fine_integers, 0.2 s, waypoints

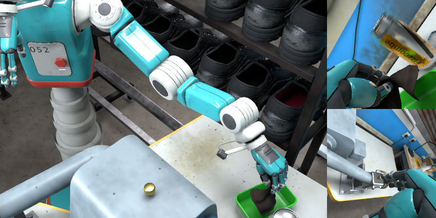R 345 34 1107, 0 0 -100, 100 0 0, 63, tips 10 -8 81, 14 69 82, 3 70 83, -8 70 80, -19 69 68. L 424 511 857, 26 21 -94, -74 -58 -33, 0, tips 13 -31 80, 15 -39 83, 3 -36 82, -8 -33 81, -18 -33 72. Camera 868 286 1550, -69 0 -72, 0 100 1
34489,3406,110749,22222,22200,-42,6340,982,-761,8133,1394,6941,8211,259,6984,8272,-829,7005,8029,-1858,6864,6762,42353,51126,85748,-25434,12334,-2095,0,1266,-3085,8012,1544,-3935,8295,317,-3585,8205,-813,-3261,8053,-1806,-3347,7194

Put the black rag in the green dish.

34492,3378,110739,22224,22200,-19,6340,982,-761,8133,1394,6941,8211,259,6983,8273,-830,7005,8029,-1858,6863,6762,42373,51107,85749,-25433,12343,-2089,0,1226,-4166,7486,1374,-2872,7881,278,-3287,7978,-812,-3248,8050,-1798,-3343,7194
